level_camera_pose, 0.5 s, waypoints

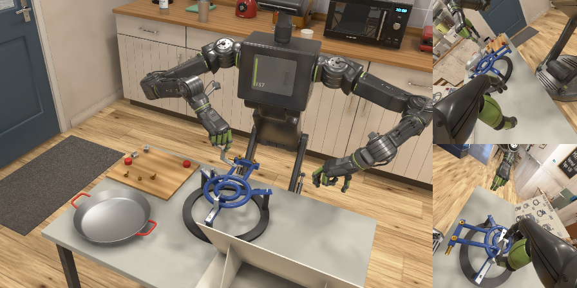R 39 736 1090, 7 100 0, 74 -5 -68, 26, tips 15 19 124, 15 74 125, 7 45 63, -10 43 56, -22 42 51. L 405 802 969, 1 100 4, 93 1 -36, 66, tips 15 -6 124, 23 -87 125, 6 -87 125, -10 -40 66, -22 -39 60. Base. Camera 967, 2 56 83, 100 -3 0
R510684522507600500574495432026t500500500i500500500m500500500r500500500l500500500 L601700492501600504593501464066t500500500i500500500m500500500r500500500l500500500 B500500500

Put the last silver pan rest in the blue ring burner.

R529686508508599507599493490011t502515497i501486497r500500501 L601701492501600504593501464066m500499500l501500500
